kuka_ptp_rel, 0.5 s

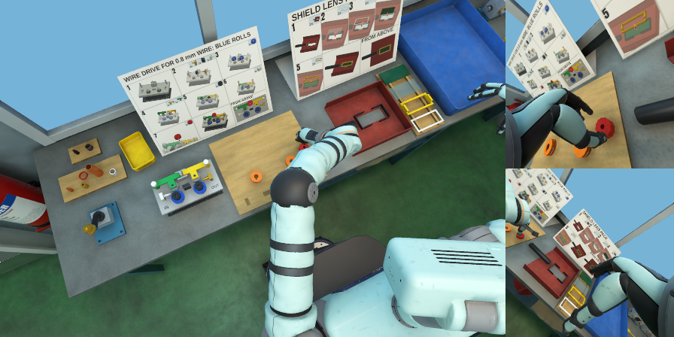R joints -18 97 77 118 147 -123 76, 320 -393 347, 0 0 -100, 100 0 0, 81, tips 13 -10 103, 18 89 104, 3 89 105. L joints 126 8 -117 78 115 -80 147, 514 -76 55, 0 0 -100, -86 -50 0, 24, tips 13 -14 105, 13 -65 106, 5 -37 62. Torso joints 231. Base. Camera 243 240 966, 28 -13 -95, -42 -91 0

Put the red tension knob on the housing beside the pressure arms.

R: PTP_REL {A1 0.00, A2 -0.01, A3 0.07, A4 0.04, A5 0.06, A6 -0.06, A7 0.07}
L: PTP_REL {A1 -2.48, A2 -1.99, A3 -1.35, A4 -1.12, A5 -1.82, A6 1.10, A7 1.50}
L: GRIP(23.8)
